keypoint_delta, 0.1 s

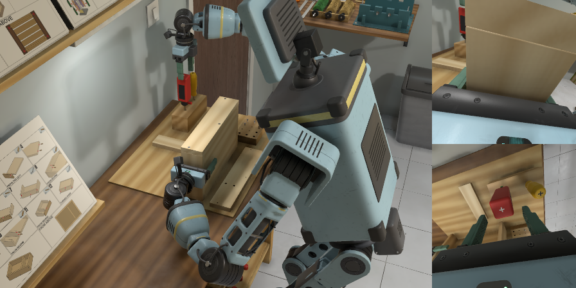R -113 1030 1918, 1 100 -3, 44 2 90, 70. L -51 1150 1526, 36 0 93, 93 1 -36, 92. Base. Camera 1281, 0 58 81, 100 0 0

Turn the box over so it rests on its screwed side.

R529507510492490481521503462 L500526500501501501501501501 B500500500
